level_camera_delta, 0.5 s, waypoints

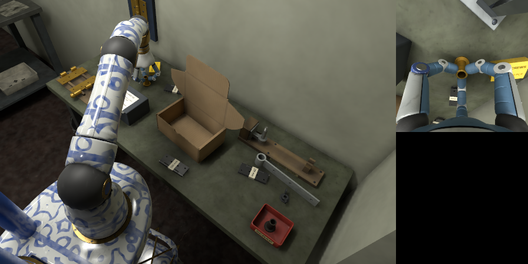R -194 783 916, 0 100 1, 59 -1 80, 15, tips 0 -16 132, 13 8 132, -14 7 132. Base. Camera 810, 3 78 63, 100 -4 0

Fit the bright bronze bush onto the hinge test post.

R509446494500502500485t500508495i488493491m512493491 B500500500
